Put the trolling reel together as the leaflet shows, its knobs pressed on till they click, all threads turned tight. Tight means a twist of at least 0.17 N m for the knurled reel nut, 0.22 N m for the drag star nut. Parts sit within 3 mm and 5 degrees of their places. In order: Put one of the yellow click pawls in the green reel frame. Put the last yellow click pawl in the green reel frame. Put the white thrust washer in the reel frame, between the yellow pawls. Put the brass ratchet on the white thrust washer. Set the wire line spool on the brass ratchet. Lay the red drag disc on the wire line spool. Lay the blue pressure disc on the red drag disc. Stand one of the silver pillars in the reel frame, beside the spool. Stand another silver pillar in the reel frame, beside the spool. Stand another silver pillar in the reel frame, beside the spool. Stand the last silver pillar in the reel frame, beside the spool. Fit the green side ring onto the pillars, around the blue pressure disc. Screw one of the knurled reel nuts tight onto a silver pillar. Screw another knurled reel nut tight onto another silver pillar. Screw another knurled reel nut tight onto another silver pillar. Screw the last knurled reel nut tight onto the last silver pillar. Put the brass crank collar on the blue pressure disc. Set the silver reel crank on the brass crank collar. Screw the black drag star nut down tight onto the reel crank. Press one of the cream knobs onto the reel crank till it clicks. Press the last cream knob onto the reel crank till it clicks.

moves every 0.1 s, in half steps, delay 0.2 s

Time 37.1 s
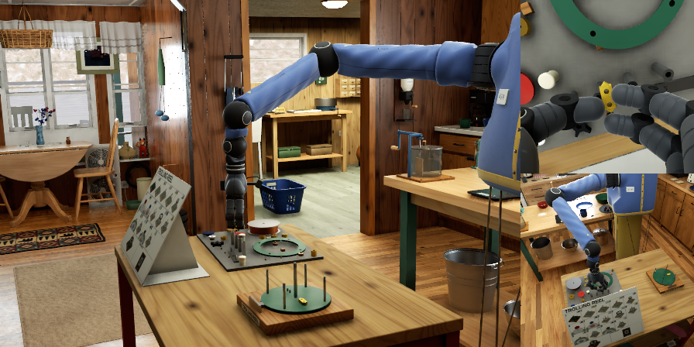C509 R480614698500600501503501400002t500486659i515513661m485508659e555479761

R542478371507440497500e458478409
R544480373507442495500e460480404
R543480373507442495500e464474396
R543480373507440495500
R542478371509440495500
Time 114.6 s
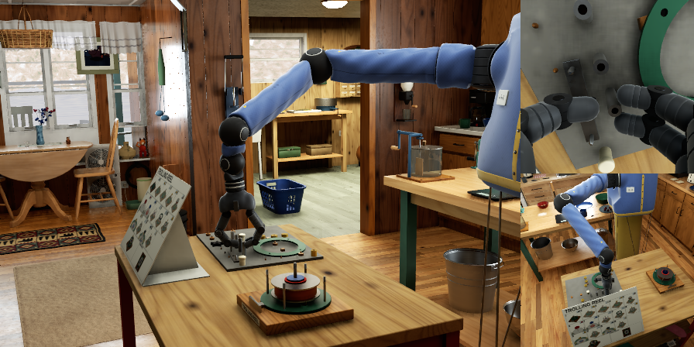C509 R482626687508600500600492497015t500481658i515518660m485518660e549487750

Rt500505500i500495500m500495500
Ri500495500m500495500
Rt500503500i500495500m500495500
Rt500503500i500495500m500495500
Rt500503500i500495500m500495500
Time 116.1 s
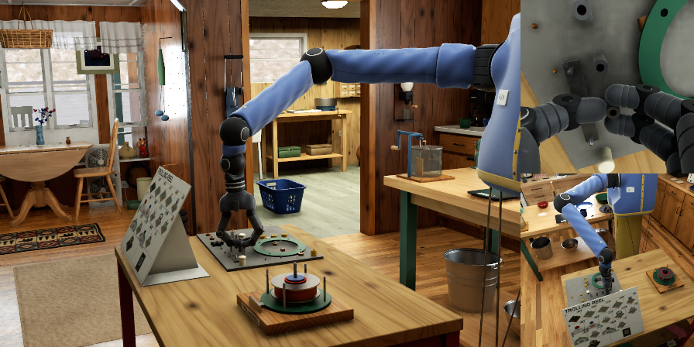C509 R482625687508600499600492497000t500489657i515508659m485508659e549487750

R504462488500502500500t500502500
R510458452500506500500
R519468412502510499500m500498500e479494455
R523472383502512499500e472496436
R524470369500514500500e471498428
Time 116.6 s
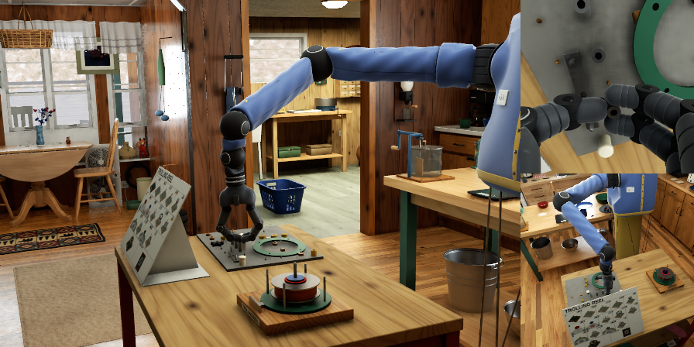C509 R483619681508600499600492494000t500489658i515507659m485508659e547484747

R526470369500514500500i500498499m500498499e473502427
R527468371500514500500e474502424
R527472373500514500500t500502499e475506422
R527470371500516500500e476502413
R527470371499516498500i500499500
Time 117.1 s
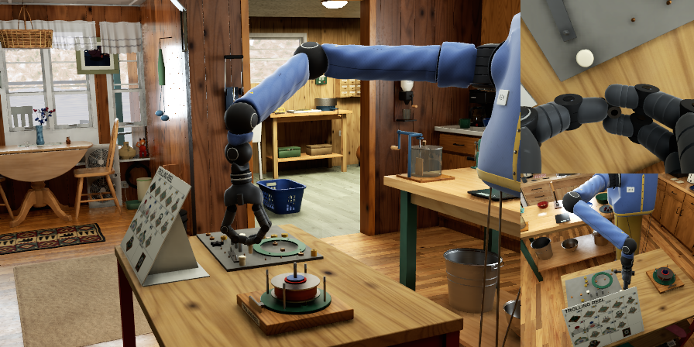C509 R489612647507600499598492481000t500490658i515507659m485506659e540482728

R524470369499514498500
R524472369500514500500
R527470371500514500500
R527470373500514500500e493478394
R524476380498514501500e497470394
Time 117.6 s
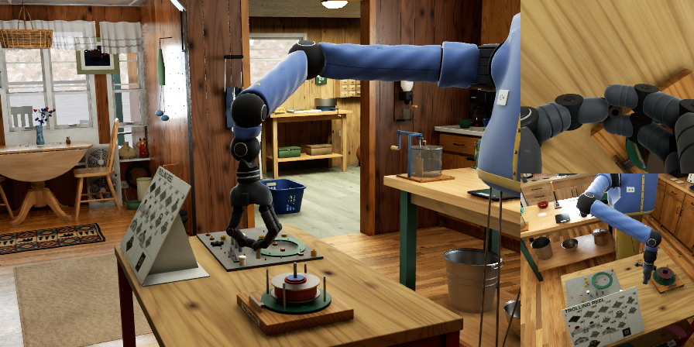C509 R494605613508600498594492468000t500490657i515507659m485506659e536483703

R519488408498510501500e500486419
R514502441500506500500e499510447
R507506474
R504502492498502501500
hold
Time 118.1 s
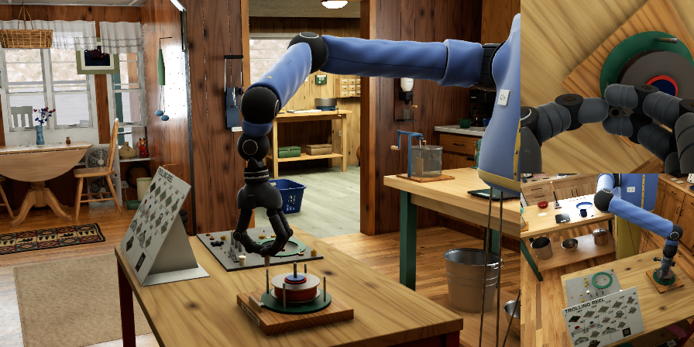C509 R499602589507600498591492459000t500490657i515507659m485506659e535479685

R502496499
hold
R501498497500500496500
R500498500502500493500
R500500500502500495500
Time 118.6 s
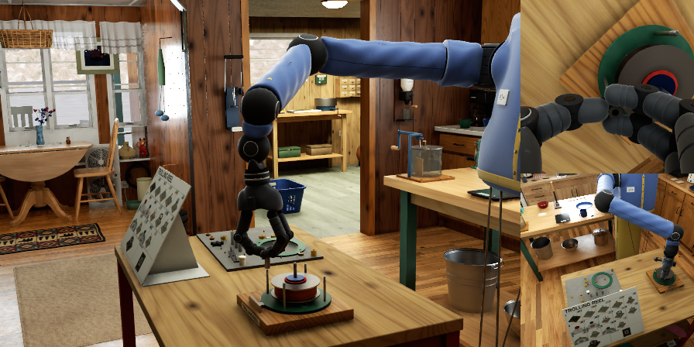C509 R499603589508600497591492459000t500490657i515507659m485506659e535480685

R502502499
R502504499
hold
R504500499
R504502499
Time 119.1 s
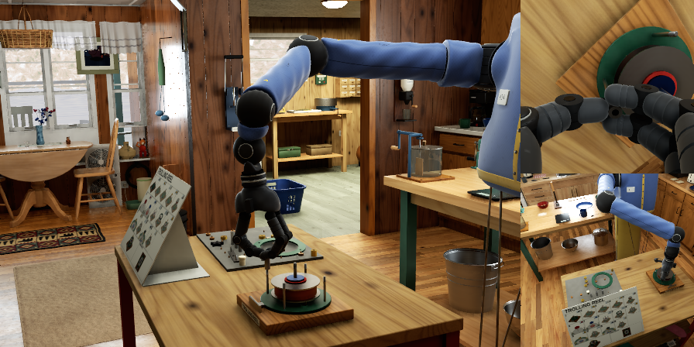C509 R498604589511599498590489459000t500490657i515507659m485506659e535481684

R501504497
R501506497
hold
hold
hold
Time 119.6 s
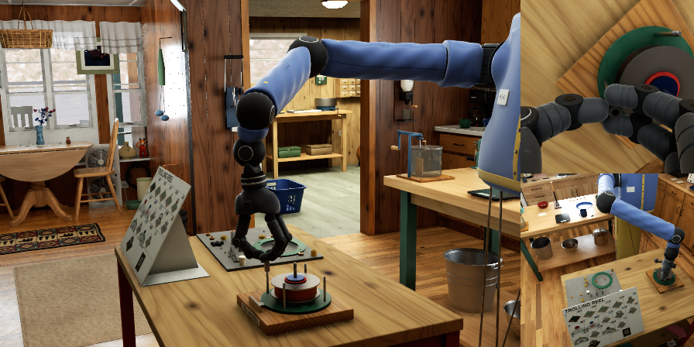C509 R498605589511599498590489459000t500490657i515507659m485506659e535482683

R504520499
R504542499
R504550499
R501542497
R502524499
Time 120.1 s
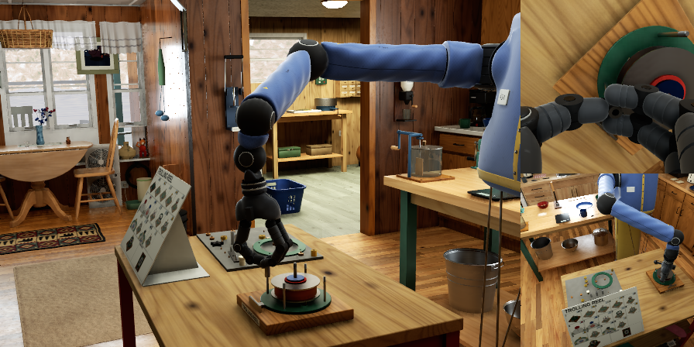C509 R499611589511599498590489459000t500490657i515507659m485506659e535487682

hold
Rt500501500
hold
hold
Rt500498500i500502500m500502500
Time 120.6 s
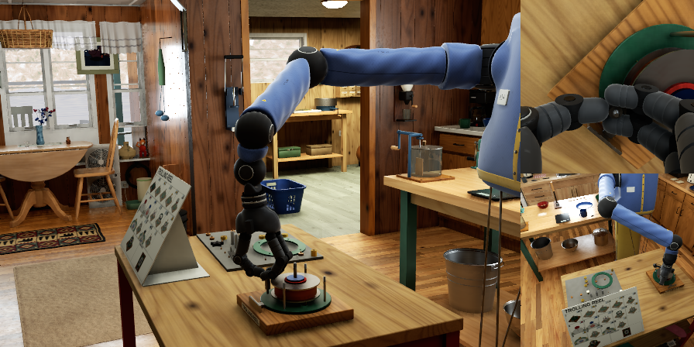C509 R498616589511599498590489459000t500490658i515507659m485506659e535489682

Rt500494501i500507501m500508501
Rt500491502i500511501m500511501
Rt500492501i500510501m500511501
Ri500509500m500509500
Ri500504500m500504500
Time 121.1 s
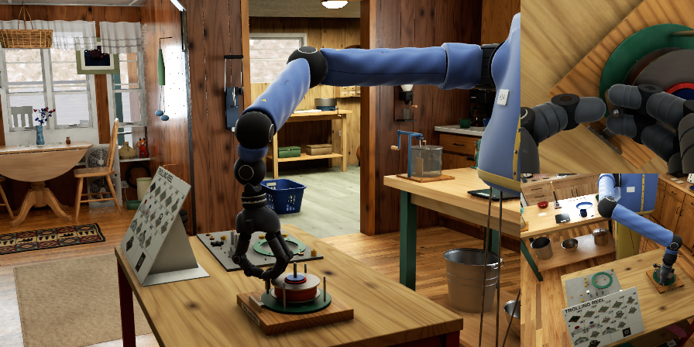C509 R498616589511599498590489459008t500484659i515514660m485514660e535489682

Ri500501500m500501500
R502492499i500499500m500499500
R501470502
R499448513m500499500
R492454554e500470547
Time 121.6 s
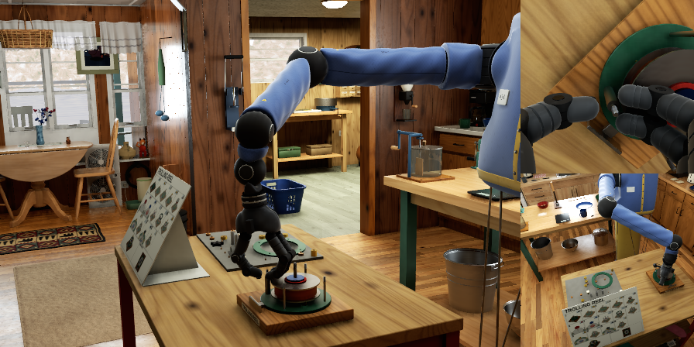C509 R498615589511599498590489459016t500480659i515519660m485519660e535487683

R484476595e501476578
R480494618500500500500
R479502623
R478504624
R477504622501500502500e513498593
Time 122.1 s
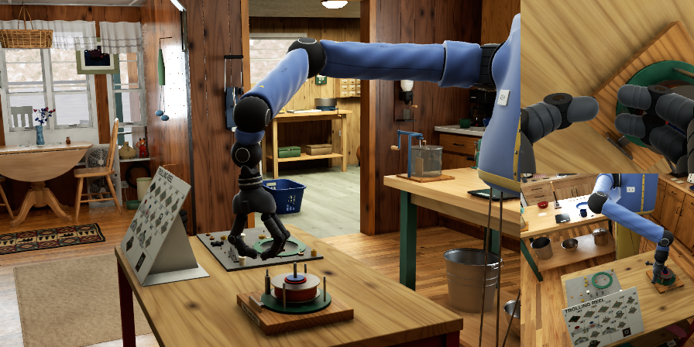C509 R495608610510599497591490459016t500480659i515519660m485518660e536481704

R479502621e516496590
R481502620e519494587
R481504622501500502500e521498580
R479504623e524502581
R477502622e525498572
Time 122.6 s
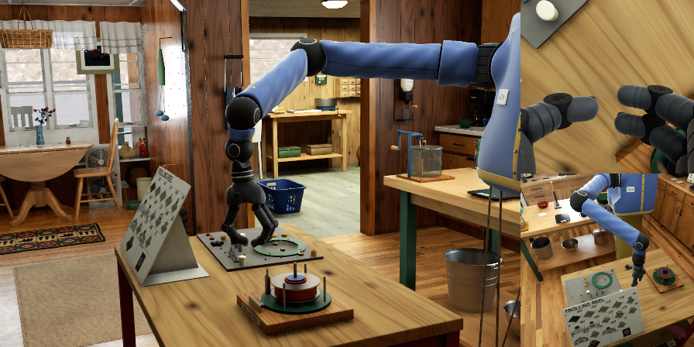C509 R489610643509600497591490459016t500480659i515518660m485518660e541480729

R477502622
R479502621501500502500
R479502621
R480504618e525504557
R481504609501500502500e521504545
